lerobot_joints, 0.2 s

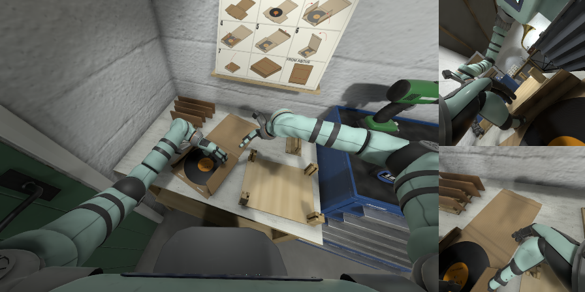R joints 61 54 -68 101 85 -60 120, 500 -93 101, -19 72 -67, 78 -31 -55, 81, tips 13 -11 103, 18 88 104, 4 89 106. L joints 41 13 -22 65 134 -113 -50, 426 8 70, -25 -50 -83, 37 74 -56, 34, tips 13 -16 104, 18 -62 105, 4 -62 106. Torso joints 293. Base. Head 1 49. Camera 111 1 593, 60 1 -80, 2 -100 0
{"right_j1.pos": 61.3, "right_j2.pos": 53.9, "right_j3.pos": -67.5, "right_j4.pos": 100.6, "right_j5.pos": 85.1, "right_j6.pos": -60.1, "right_j7.pos": 119.9, "right_grip.pos": 100, "right_thumb_x.pos": 12.8, "right_thumb_y.pos": -10.8, "right_thumb_z.pos": 103.1, "right_index_x.pos": 17.8, "right_index_y.pos": 88.4, "right_index_z.pos": 104.5, "right_middle_x.pos": 3.9, "right_middle_y.pos": 89.4, "right_middle_z.pos": 105.6, "left_j1.pos": 41.3, "left_j2.pos": 13.4, "left_j3.pos": -21.5, "left_j4.pos": 64.8, "left_j5.pos": 134.3, "left_j6.pos": -113.5, "left_j7.pos": -49.7, "left_grip.pos": 42, "left_thumb_x.pos": 13.0, "left_thumb_y.pos": -15.9, "left_thumb_z.pos": 104.2, "left_index_x.pos": 17.8, "left_index_y.pos": -62.5, "left_index_z.pos": 105.0, "left_middle_x.pos": 3.6, "left_middle_y.pos": -62.4, "left_middle_z.pos": 105.7, "t1.pos": 292.9, "forward.pos": 0.0, "left.pos": 0.0, "turn_left.pos": 0.0, "pan.pos": 1.0, "tilt.pos": 48.7}

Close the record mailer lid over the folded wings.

{"right_j1.pos": 61.3, "right_j2.pos": 53.9, "right_j3.pos": -67.5, "right_j4.pos": 100.6, "right_j5.pos": 85.0, "right_j6.pos": -60.1, "right_j7.pos": 119.9, "right_grip.pos": 100, "right_thumb_x.pos": 12.7, "right_thumb_y.pos": -10.2, "right_thumb_z.pos": 103.8, "right_index_x.pos": 17.6, "right_index_y.pos": 88.7, "right_index_z.pos": 104.5, "right_middle_x.pos": 3.8, "right_middle_y.pos": 89.6, "right_middle_z.pos": 105.6, "left_j1.pos": 41.2, "left_j2.pos": 13.4, "left_j3.pos": -21.6, "left_j4.pos": 65.2, "left_j5.pos": 134.2, "left_j6.pos": -113.4, "left_j7.pos": -49.5, "left_grip.pos": 43, "left_thumb_x.pos": 13.1, "left_thumb_y.pos": -15.5, "left_thumb_z.pos": 104.3, "left_index_x.pos": 17.8, "left_index_y.pos": -62.7, "left_index_z.pos": 105.0, "left_middle_x.pos": 3.6, "left_middle_y.pos": -62.3, "left_middle_z.pos": 105.7, "t1.pos": 292.9, "forward.pos": -0.1, "left.pos": -0.1, "turn_left.pos": 0.0, "pan.pos": 1.1, "tilt.pos": 48.6}
